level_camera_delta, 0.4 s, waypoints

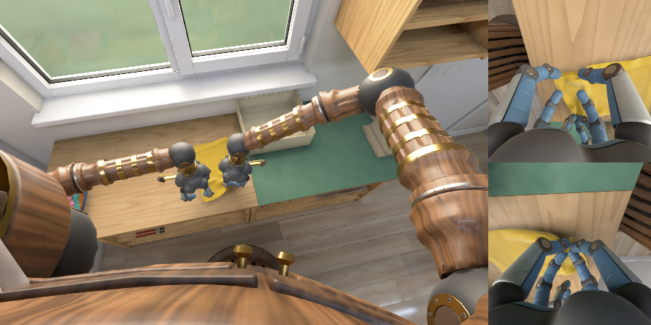R -46 885 379, -11 99 -2, -58 -8 -81, 2, tips 0 -11 179, 8 7 177, -5 10 178, -19 -1 173. L -191 866 335, 0 100 0, -82 0 57, 52, tips 0 36 179, 36 0 179, 0 -36 179, -36 0 179. Base. Camera 1777, 0 88 47, 100 0 0

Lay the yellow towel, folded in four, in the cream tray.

R500504500500500504498t500527482i468493475m505465473r521500487 L500500498498499510499t500500501i500500500m500501500r500500500 B500500500
